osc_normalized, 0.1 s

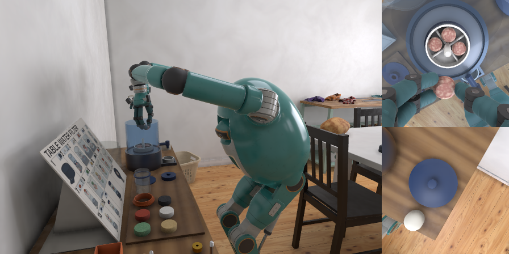R 518 -324 222, 14 9 -99, 53 -85 0, 126, tips 0 -94 133, 12 93 135, -12 93 134. L 501 -41 197, -10 8 -99, -61 -79 -1, 19, tips 0 19 145, 12 -16 146, -12 -18 147. Base. Camera 515 1054 438, -19 -95 -23, -98 20 -2

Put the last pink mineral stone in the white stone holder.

[0.000, 0.000, 0.000, 0.000, 0.000, 0.000, -1.00, 0.000, 0.000, 0.000, 0.000, 0.000, 0.000, 0.000, 0.000, 0.000, 0.000, -0.001, -0.113, 0.001, 0.001, -0.006, 0.94, 0.000, 0.000, 0.000, 0.000, 0.000, 0.000, 0.000, 0.000, 0.000, 0.000, 0.000, 0.000]
